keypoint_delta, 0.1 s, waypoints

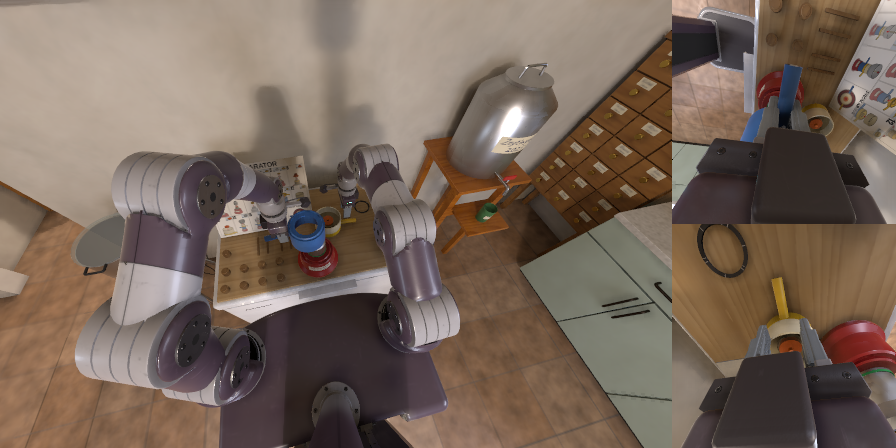R 39 773 560, -1 100 -2, 21 -1 -98, 44. L -169 631 355, -1 100 0, -22 0 98, 18. Base. Camera 894, 0 85 53, 100 0 0

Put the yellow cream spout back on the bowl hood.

R500507499500499503501500503 L518583507508501484500501519 B500500500
